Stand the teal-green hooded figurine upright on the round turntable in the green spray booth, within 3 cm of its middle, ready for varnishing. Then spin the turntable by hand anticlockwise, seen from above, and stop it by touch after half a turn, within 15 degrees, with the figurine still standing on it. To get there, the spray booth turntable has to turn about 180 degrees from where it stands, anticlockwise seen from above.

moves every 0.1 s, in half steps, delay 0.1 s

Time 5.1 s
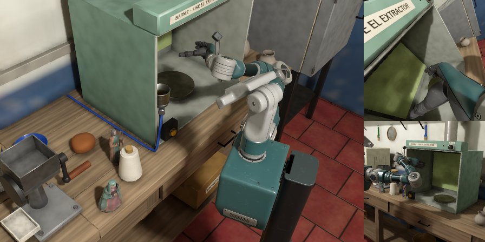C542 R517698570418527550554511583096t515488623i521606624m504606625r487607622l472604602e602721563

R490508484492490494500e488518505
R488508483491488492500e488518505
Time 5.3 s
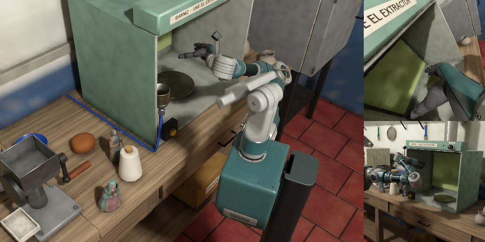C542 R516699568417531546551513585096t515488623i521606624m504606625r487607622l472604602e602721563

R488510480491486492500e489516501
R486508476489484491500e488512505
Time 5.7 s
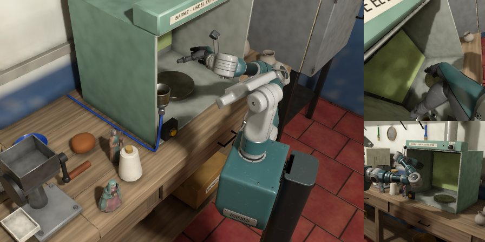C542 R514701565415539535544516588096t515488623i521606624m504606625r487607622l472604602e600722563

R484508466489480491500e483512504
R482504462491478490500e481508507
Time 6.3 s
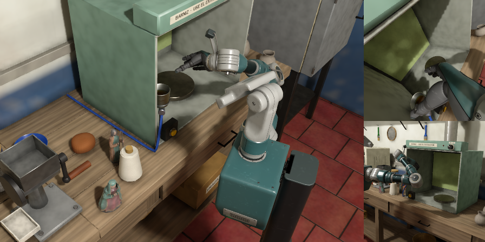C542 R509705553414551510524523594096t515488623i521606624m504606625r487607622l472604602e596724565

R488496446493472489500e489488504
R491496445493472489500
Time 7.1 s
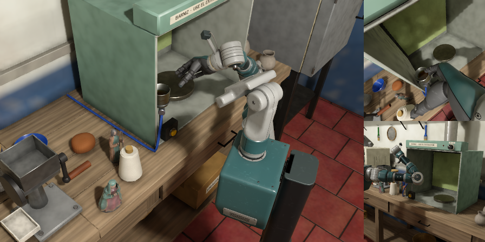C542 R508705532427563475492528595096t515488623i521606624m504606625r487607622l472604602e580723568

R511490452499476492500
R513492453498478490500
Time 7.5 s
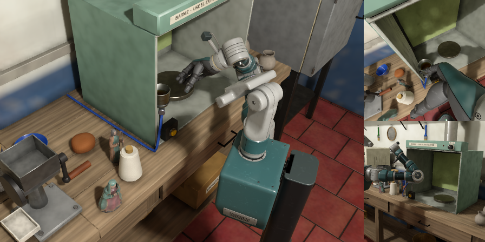C542 R511703522437568463478530593096t515488623i521606624m504606625r487607622l472604602e576719568

R519492464499482494500e582454483
R519492464498482493500e546472489
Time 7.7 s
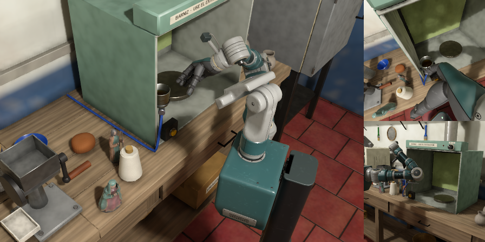C542 R512703519442571460474530592096t515488623i521606624m504606625r487607622l472604602e583713567

R514494467498484493500e521484494
R509494474499488494500e511488496
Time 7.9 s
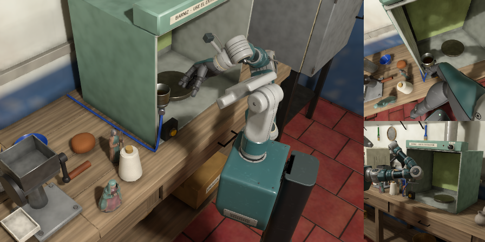C542 R515702516446572456469532589096t515488623i521606624m504606625r487607622l472604602e588710566

R511496478501490496500e512490495
R512496479501492496500e511492496
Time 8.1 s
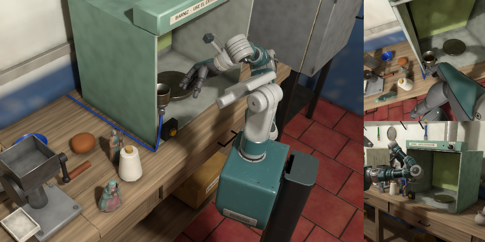C542 R515702513449573454466532588096t515488623i521606624m504606625r487607622l472604602e588708565

R511496483501492496500
R509496486500494497500
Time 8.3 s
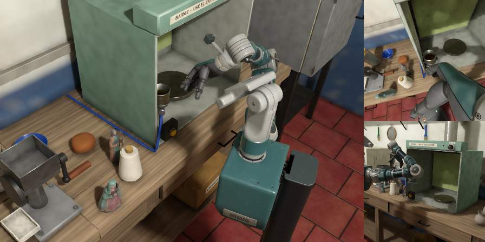C542 R517702512452574452464533587096t515488623i521606624m504606625r487607622l472604602e588707565

R505498491
hold
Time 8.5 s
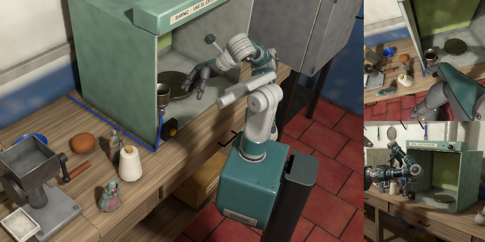C542 R517701511453574451462533587096t515488623i521606624m504606625r487607622l472604602e588706565

R502500494
hold
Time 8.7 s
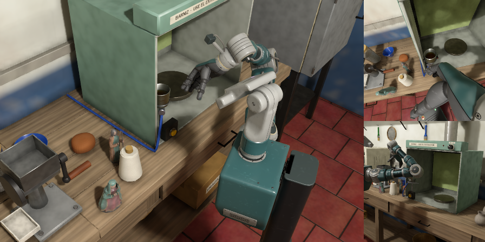C542 R518701511453574451462533586096t515488623i521606624m504606625r487607622l472604602e588706565

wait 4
R502498494
hold
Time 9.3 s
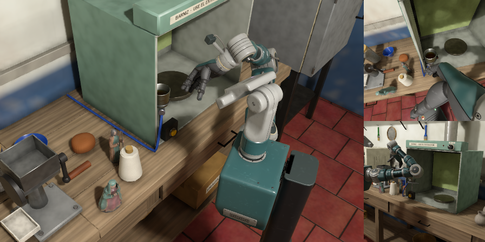C542 R518702510453574451462533586096t515488623i521606624m504606625r487607622l472604602e588706565

hold
R501498496
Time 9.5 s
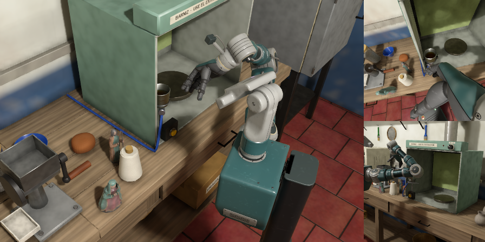C542 R518701510453574451462533586096t515488623i521606624m504606625r487607622l472604602e588706565

hold
R499498494t500501501i500499501m500498500r500498500l500499501
R495498488498498499500t500507501i500493501m500493500r500493500l500495503
R484494479495496496500t500507502i500494502m500496500r500493500
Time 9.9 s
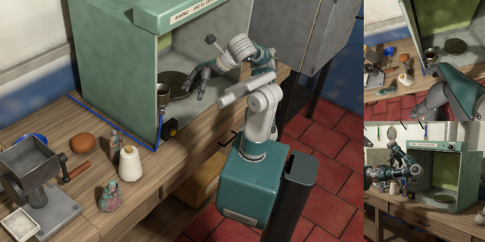C542 R518701510453574451462533586096t515488623i521605624m504606625r487606622l472604602e588706565

R468490457492496494500t500518503i500490502m500493500r500493500l500495503e459468499
R450488435489498494500t500504500i500496500m500497500r500498500l500499501
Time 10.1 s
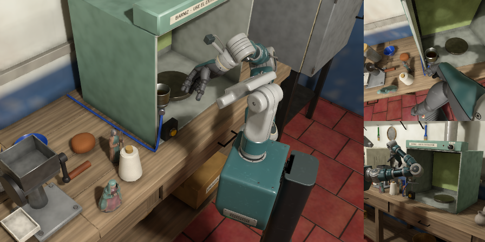C542 R517701508455574450462535586092t515493624i521600626m504601625r488600622l472600605e585704565

R442490413491502492500m500496500r500498500l500498501
R443498400495504491500t500501500i500501500m500497500
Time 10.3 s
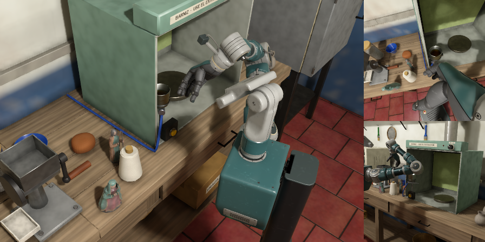C542 R512700502457573447462539584078t515503626i521594627m504598625r488598622l472598605e578699565

R446508393501510493500t501524500i500489501m500491500e390418458
R452520392508516496500t500498499i500500499m500499500e391414440
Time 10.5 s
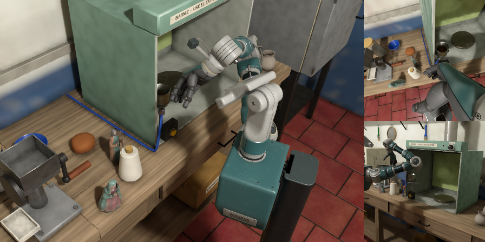C542 R506699493459573446464542583081t515500625i521596626m504596625r488597622l472597606e566691562

R458534395514520499500m500502500e393412422
R455548400518522500500t499486499e410406405
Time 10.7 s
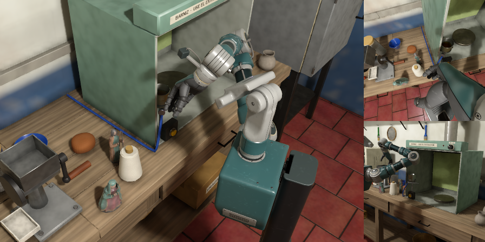C542 R501701482458575450470541586064t516512626i521589627m504592625r488597622l472597606e554682556

R451564412522524502500i500502500e419412391
R446574427523526504500e414434384
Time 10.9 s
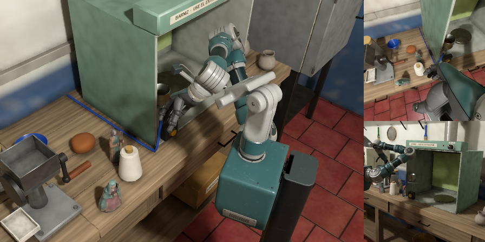C542 R496706472454578458477535591081t515499624i521595625m504595625r488597622l472597606e544672546

R442584444523524504500
R438588456522522502500
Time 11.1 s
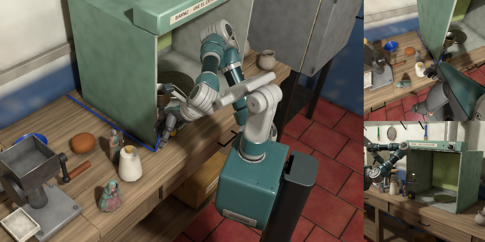C542 R490714465450581469485527595083t515498625i521596625m504596625r488597622l472597606e535664533

R436592470522520502500
R434592479522520502500
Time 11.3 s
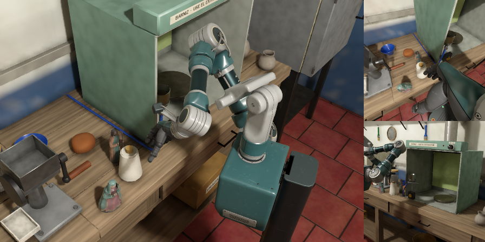C542 R484723461447583480492519598083t515498625i521596626m504596625r488597622l472597606e526663522

R438588487522518502500
R443580494519516503500
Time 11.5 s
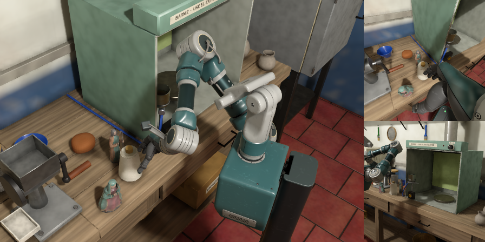C542 R476733459446583490499512599083t515498625i521596626m504596625r488597622l472597606e517665513

R459560497516510503500e442552460
R473540498510506501500e452556486
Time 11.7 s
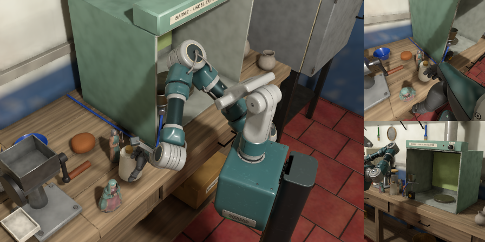C542 R470741459445583499505505600083t515498625i521596626m504596625r488597622l472597606e510668505

R488520498504504501500e470540498
R497508500e489518501
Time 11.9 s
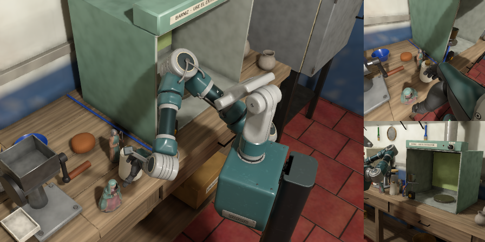C542 R467746459445583504508501600083t515498625i521596626m504596625r488597622l472597606e505674503

hold
hold
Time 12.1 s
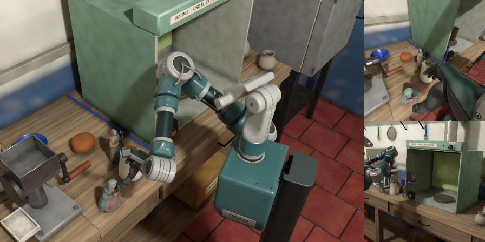C542 R466747459444583505509500600083t515498625i521596626m504596625r488597622l472597606e503676503

hold
R501498498
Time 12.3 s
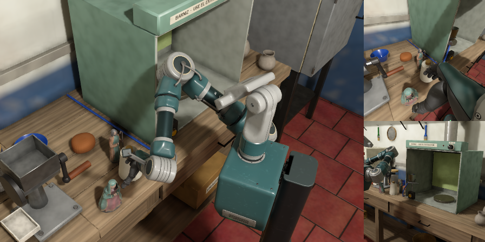C542 R466747459444583505509500600083t515498625i521596626m504596625r488597622l472597606e503676503

hold
R503498500
hold
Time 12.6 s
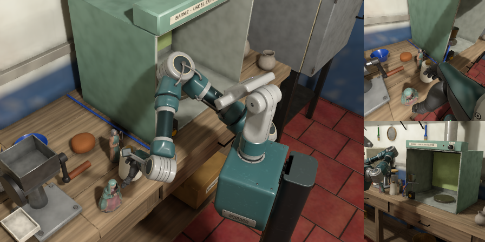C542 R466747459444583505509500600083t515498625i521596626m504596625r488597622l472597606e504676503

hold
hold
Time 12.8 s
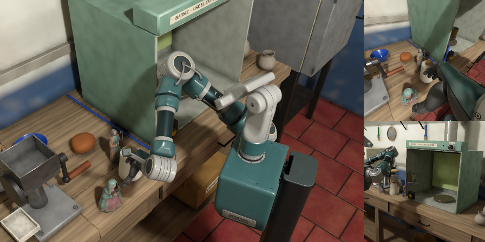C542 R466746459444583505509500600083t515498625i521596626m504596625r488597622l472597606e504676503

R495508493500502500500t500499500i500501500m500501500e486522501
R486522488e472548500
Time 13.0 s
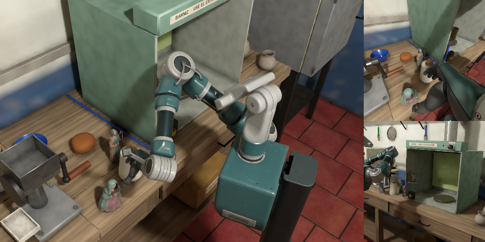C542 R466746459444583505509500600083t515498625i521596626m504596625r488597622l472597606e504676503

R471546491500504500500e459578505
R460564501e459594512
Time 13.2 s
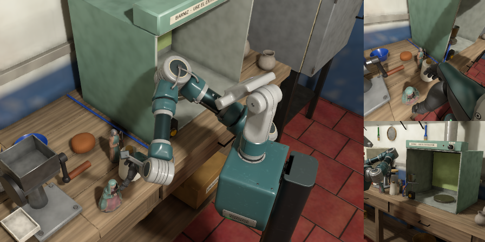C542 R464749458444583505510500600084t515497625i521597625m504596625r488597622l472597606e501680503

R457572511500500500500e465602523
R462568518500496500500e477592528
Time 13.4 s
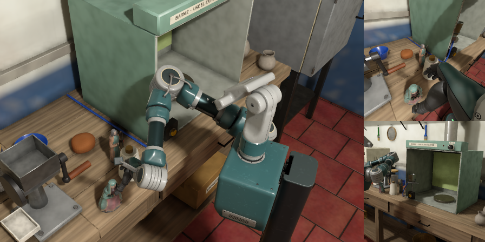C542 R459757459445583506511500599085t515497625i521597625m504596625r488597622l472597606e497690504

R473550514502496501500e488564521
R482532506e493546512
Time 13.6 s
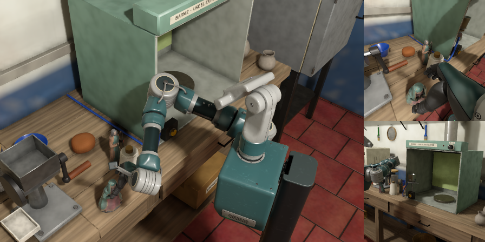C542 R455763461445583505509500600085t515497625i521597625m504596625r488597622l472597606e494700507

R491514498e495530503
R498506496e497516503
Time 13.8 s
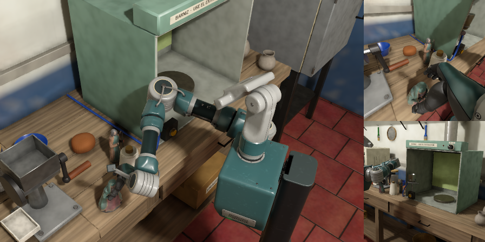C542 R454766461444583505509500600085t515497625i521597625m504596625r488597622l472597606e493704508

Re500500503
hold
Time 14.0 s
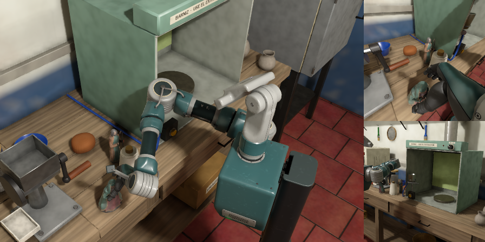C542 R454766461444583505509500600085t515497625i521597625m504596625r488597622l472597606e493706508

R501500498t500502500i500498500m500497500r500497500l500498501
R496506499t500507500i500492500m500492500r500492500l501493503
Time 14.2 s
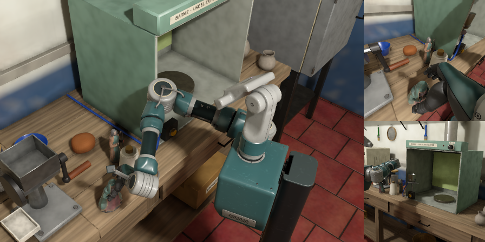C542 R454766461444583505509500600084t515497625i521597625m504596625r488597622l472597606e493706508

R493514499t500511500i500488500m500488500r500488500l501489503
R490520499t500510500i500489500m500488500r500488500l500489502e497520503
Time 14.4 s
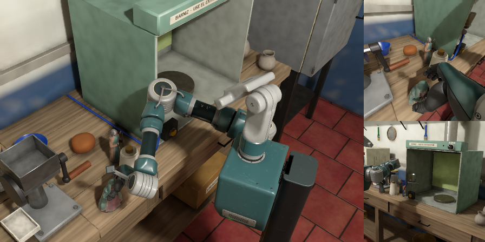C542 R453767461444583505509500600074t515502625i521591626m504591625r488591622l472592608e493706508

R490520499t500510500i500489500m500488500r500488500l500489500e498524506
Rt500510500i500488500m500488500r500488500l500489500e497522503
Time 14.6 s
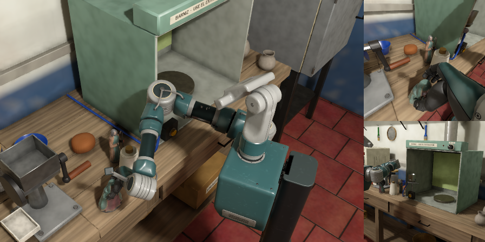C542 R452770461444583505509500600060t515508625i521584626m504583625r488583622l473584610e492708508

Rt500509500i500488500m500488500r500488500l500489500
Rt500497500i500487500m500501500r500488500l500489500
